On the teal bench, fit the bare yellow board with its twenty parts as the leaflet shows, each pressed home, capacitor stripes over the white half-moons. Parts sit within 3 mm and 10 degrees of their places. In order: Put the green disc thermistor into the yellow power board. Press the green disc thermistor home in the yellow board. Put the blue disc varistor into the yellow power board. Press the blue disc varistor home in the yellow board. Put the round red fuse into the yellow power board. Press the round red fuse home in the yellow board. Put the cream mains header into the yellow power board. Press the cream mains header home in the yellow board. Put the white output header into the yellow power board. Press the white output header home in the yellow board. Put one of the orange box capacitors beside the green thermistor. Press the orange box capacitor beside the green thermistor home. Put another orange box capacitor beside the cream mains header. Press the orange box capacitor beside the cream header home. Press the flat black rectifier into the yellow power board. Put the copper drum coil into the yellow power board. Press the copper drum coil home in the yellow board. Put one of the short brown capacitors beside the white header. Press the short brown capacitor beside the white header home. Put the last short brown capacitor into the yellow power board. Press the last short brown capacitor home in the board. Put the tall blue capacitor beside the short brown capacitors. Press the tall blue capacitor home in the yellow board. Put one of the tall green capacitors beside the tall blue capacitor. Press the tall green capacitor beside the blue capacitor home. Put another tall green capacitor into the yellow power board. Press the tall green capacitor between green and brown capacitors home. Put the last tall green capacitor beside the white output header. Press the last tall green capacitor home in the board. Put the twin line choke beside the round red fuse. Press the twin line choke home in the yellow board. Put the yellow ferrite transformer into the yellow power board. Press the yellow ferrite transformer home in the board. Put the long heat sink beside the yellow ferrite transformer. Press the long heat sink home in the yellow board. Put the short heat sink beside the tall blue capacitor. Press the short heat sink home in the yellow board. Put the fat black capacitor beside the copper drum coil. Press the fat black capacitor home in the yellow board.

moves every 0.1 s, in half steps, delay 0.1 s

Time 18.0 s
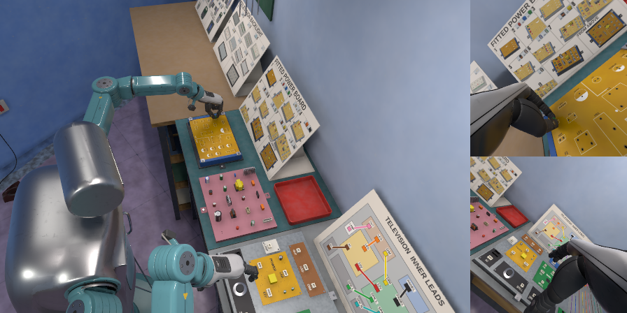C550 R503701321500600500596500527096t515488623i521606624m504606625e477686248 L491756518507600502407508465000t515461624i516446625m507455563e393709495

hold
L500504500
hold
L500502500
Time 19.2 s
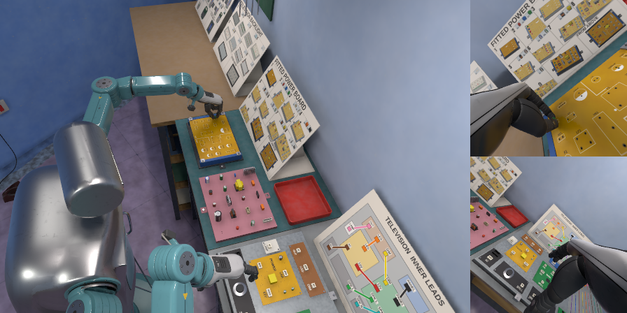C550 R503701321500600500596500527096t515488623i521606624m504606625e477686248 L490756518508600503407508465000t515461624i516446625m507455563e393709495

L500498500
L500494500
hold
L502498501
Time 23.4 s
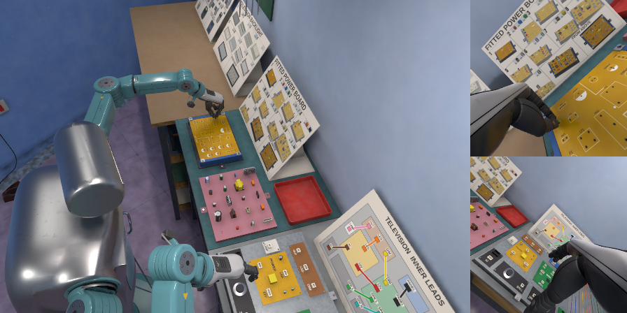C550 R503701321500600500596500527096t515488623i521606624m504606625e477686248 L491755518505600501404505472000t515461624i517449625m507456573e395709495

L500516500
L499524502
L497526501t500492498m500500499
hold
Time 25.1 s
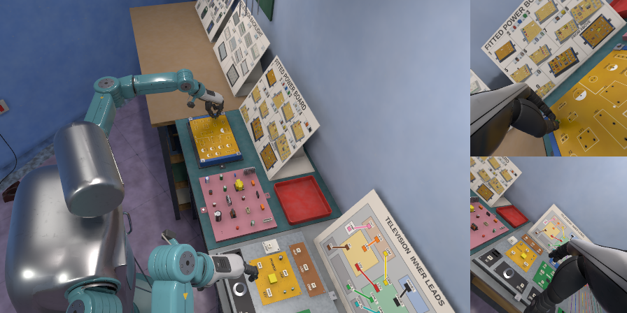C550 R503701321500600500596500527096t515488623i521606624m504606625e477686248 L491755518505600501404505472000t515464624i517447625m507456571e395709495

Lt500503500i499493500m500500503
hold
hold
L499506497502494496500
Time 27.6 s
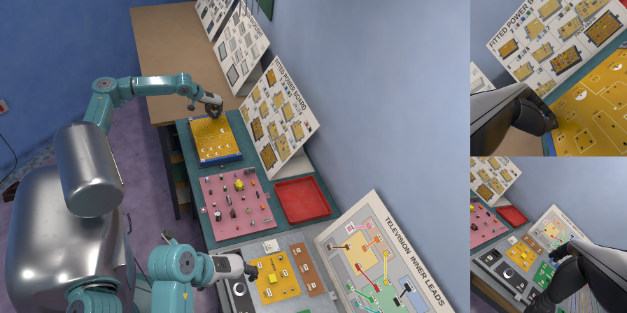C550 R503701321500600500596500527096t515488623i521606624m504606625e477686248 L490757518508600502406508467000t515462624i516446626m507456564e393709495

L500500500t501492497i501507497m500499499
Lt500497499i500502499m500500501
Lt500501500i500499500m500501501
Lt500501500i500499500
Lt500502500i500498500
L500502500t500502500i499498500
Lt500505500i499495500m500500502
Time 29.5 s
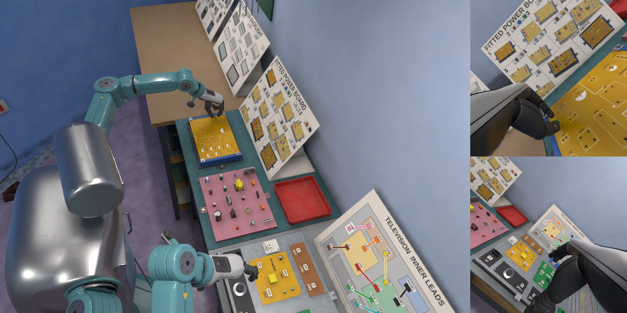C550 R503701321500600500596500527096t515488623i521606624m504606625e477686248 L491755518504600501404504473003t515466625i516441626m506456574e395709495

Lt500495500i501506500
Lt500495500i501505500
Lt499495500
Lt500497498i500505498
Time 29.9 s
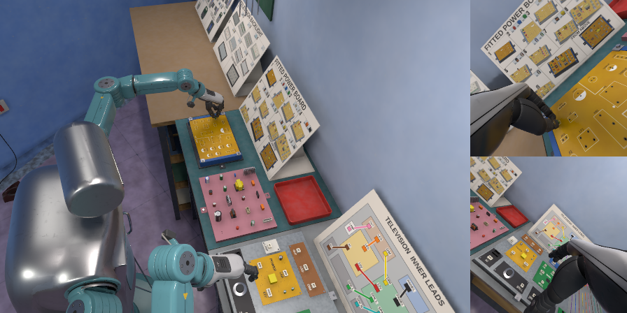C550 R503701321500600500596500527096t515488623i521606624m504606625e477686248 L491755518504600501404504473000t515461625i517447626m506456574e395709495

L500506500t501494497i501507497m500500499
L499512502t501491497i501507497m500500498
L499522502i501506498m500500497
L497530501
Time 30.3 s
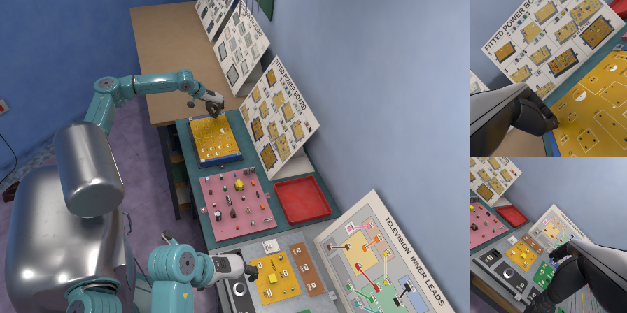C550 R503701321500600500596500527096t515488623i521606624m504606625e477686248 L491755518505600501404505473000t515461624i518453624m506456573e395709495

L497530501
hold
hold
L498512506
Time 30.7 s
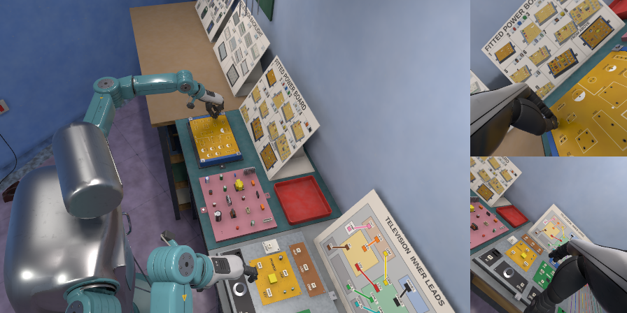C550 R503701320500600500596500527096t515488623i521606624m504606625e477686248 L491755518506600501404506473000t513461625i518454624m506456571e395709495

L498500506m500500499
L498498506t503494498i500501499m500500501
Lt502501499i498490502m500500502
Lt502505500i498490501m500500503
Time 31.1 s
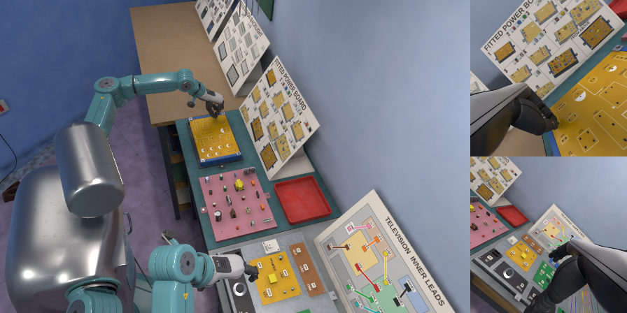C550 R503701321500600500596500527096t515488623i521606624m504606625e477686248 L491755518504600501404504473000t513462625i517452624m506456571e395709495

L499502502t502505500m500500503
Li498488500
Li499493500
hold
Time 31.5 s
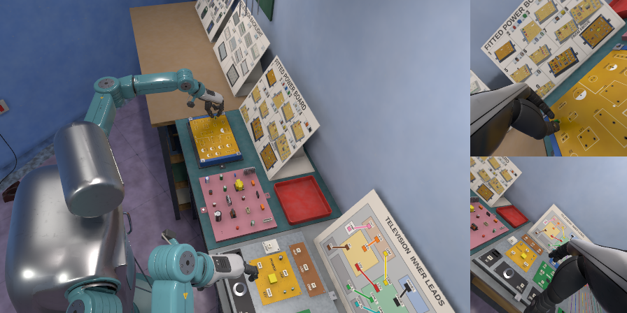C550 R503701321500600500596500527096t515488623i521606624m504606625e477686248 L490755518504600501404504473003t515467625i516440626m506456575e395709495

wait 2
L500502500500498500500
L501506498502492496500
L499512497500488494500
L498510499500492494500
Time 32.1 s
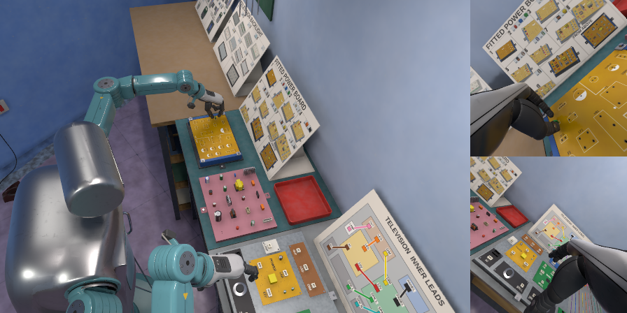C550 R503701321500600500596500527096t515488623i521606624m504606625e477686248 L491756518506600502405506469005t515467625i515439626m506456575e395709495

hold
hold
Lt500496500i500503500
Lt501494500i501505500
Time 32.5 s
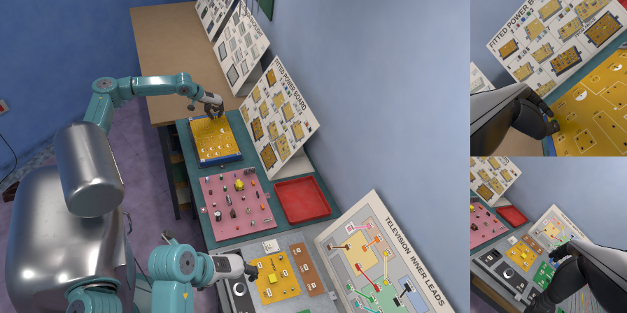C550 R503701321500600500596500527096t515488623i521606624m504606625e477686248 L491757518508600502406508467005t515467625i515439626m506456575e393709495

Lt501494500i501506500
Lt500494500i501506500
Lt500500499i501506500
Lt500497499i500504500
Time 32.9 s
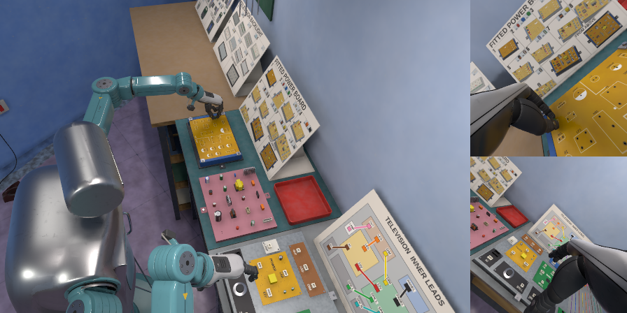C550 R503701321500600500596500527096t515488623i521606624m504606625e477686248 L490757518508600502406508467000t515462625i516445626m506456575e393709495

Lt501493498i501505498m500500499
Lt501488496i501508496m500500497
Lt502486496i502509496
L500498500t501487496m500500497
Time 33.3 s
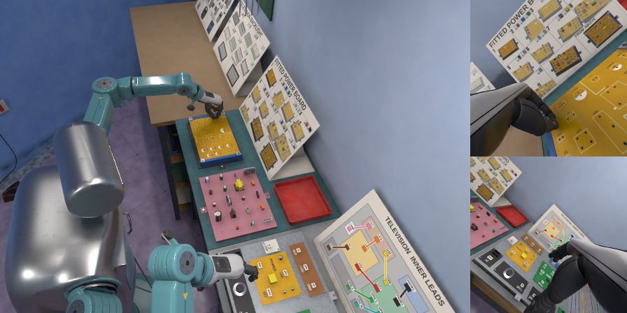C550 R503701321500600500596500527096t515488623i521606624m504606625e477686248 L490757518508600502406508467000t515462625i516446625m506456573e393709495

L500496500t501488496m500500497
Li501510496m500500497
Lm500500497
hold
Lt502489496m500500497
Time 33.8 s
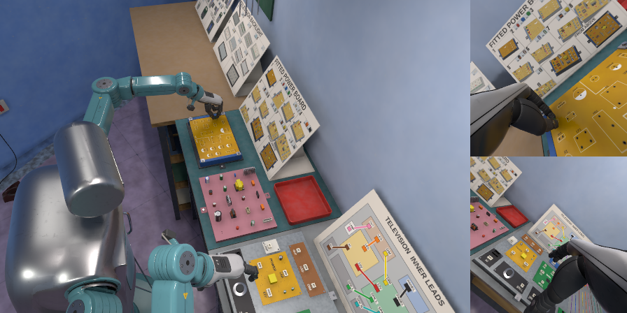C550 R503701321500600500596500527096t515488623i521606624m504606625e477686248 L490757518508600502406508467000t515461625i516446625m506456568e393709495

L500496500
Lt501494498i501505498m500500499
Lt499500500i500499500m500500502
Lt500501500m500500502
L500498500t500501500i500499500
Lt500501500i499498500
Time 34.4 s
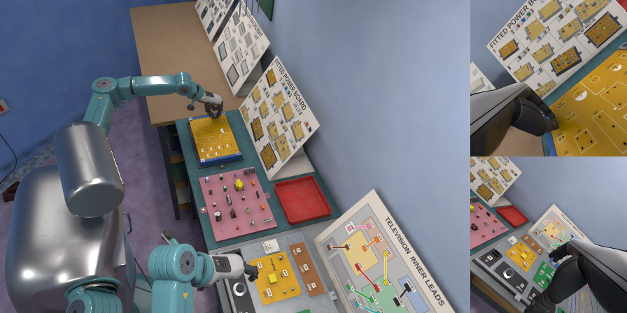C550 R503701321500600500596500527096t515488623i521606624m504606625e477686248 L490756518508600502406508467000t515463625i516445625m506456568e393709495

Lt500502500i499497500
Lt500504500i499495500m500500502
Lm500501503
Lm500501504
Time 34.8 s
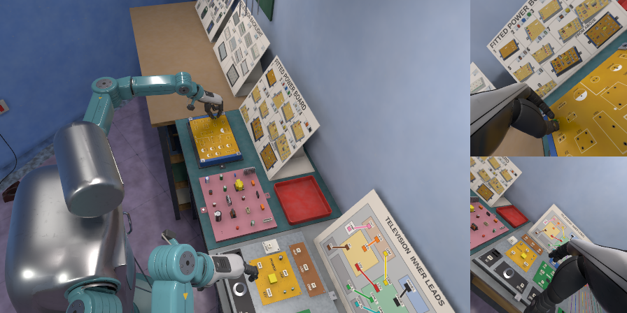C550 R503701321500600500596500527096t515488623i521606624m504606625e477686248 L490756518508600502406508467002t514466625i516441625m506456569e393709495

Lm500501503
L502492496t501501500i500498500m500500502
L504478491497498501500m500499502
L508472471494500500500
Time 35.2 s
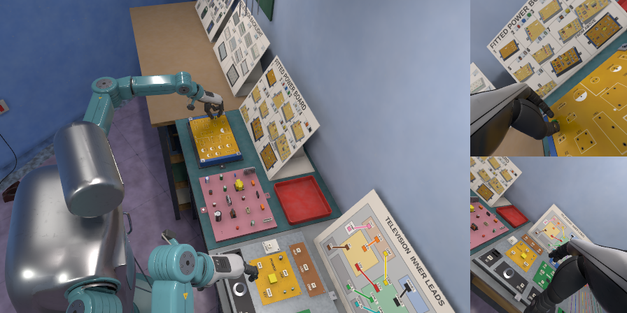C550 R503701321500600500596500527096t515488623i521606624m504606625e477686248 L491755518508600502406508467005t515468625i516439625m506457573e393709495

L515476441488500497500
L522486414481500494500
L529494393475500492500
L530500383473500493500
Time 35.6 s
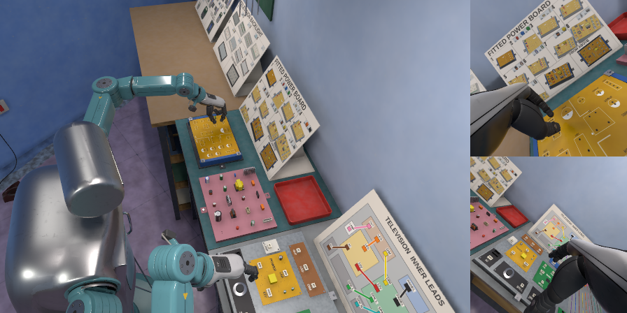C550 R503701321500600500596500527096t515488623i521606624m504606625e477686248 L494751503511599492406507466006t515468625i516438625m506456574e394709495

L531500381473500493500e523496501
L532502379473500493500e526498500
L532500379473500493500e528500501
L530504383473500493500e535504499
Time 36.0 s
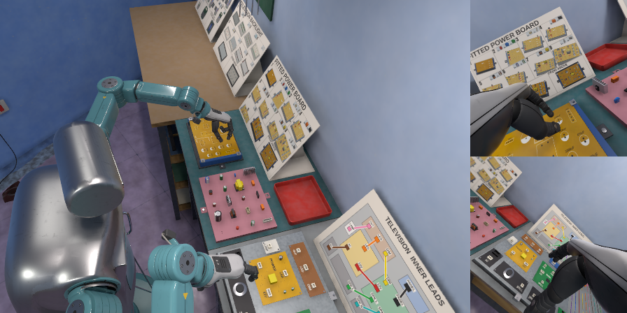C550 R503701321500600500596500527096t515488623i521606624m504606625e477686248 L502751477516595473407505464006t515468625i516438625m506456574e398709495

L529502391475500492500e538502498
L523502406479500494500e534506496
L518500425483500495500
L511500453488500497500
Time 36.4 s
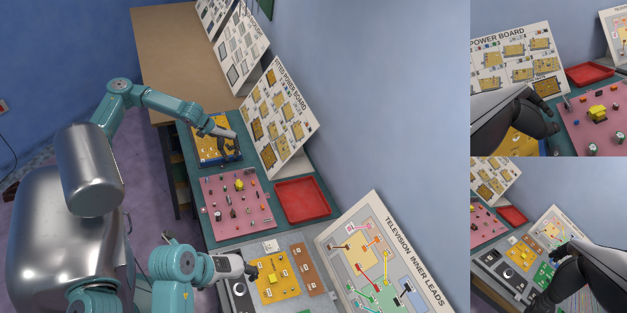C550 R503701321500600500596500527096t515488623i521606624m504606625e477686248 L508751455520588458407504463006t515468625i516438625m506456574e406709494

L506502479
hold
L499500502
hold
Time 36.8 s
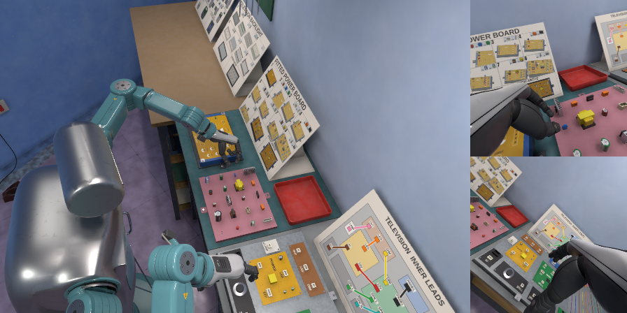C550 R503701321500600500596500527096t515488623i521606624m504606625e477686248 L509751451521586454407503463006t515468625i516438625m506456574e409710494

hold
hold
L501506498
L504512495
L506522490
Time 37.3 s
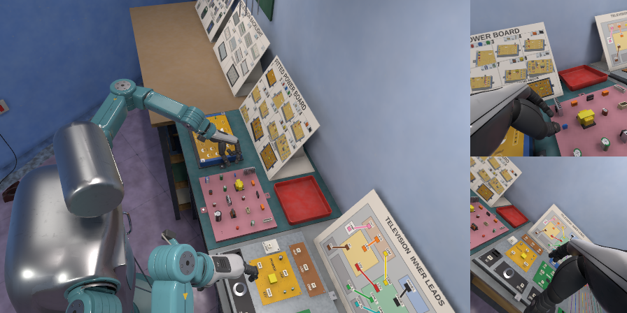C550 R503701321500600500596500527096t515488623i521606624m504606625e477686248 L509752450521586454407503463006t515468625i516438625m506456574e409710494

L508528486
L508532481
L508534481
L507528483
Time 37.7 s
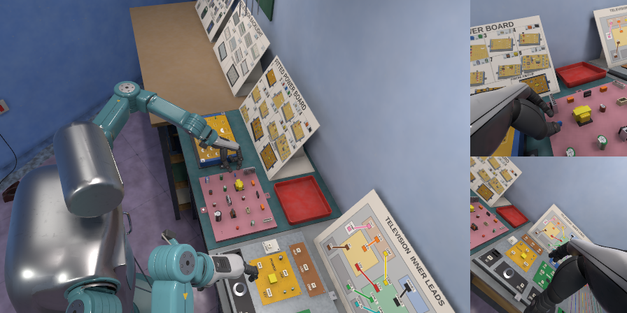C550 R503701321500600500596500527096t515488623i521606624m504606625e477686248 L511759447521587454407503463006t515468625i516438625m506456574e412713493

L505522487
hold
L501504498
hold
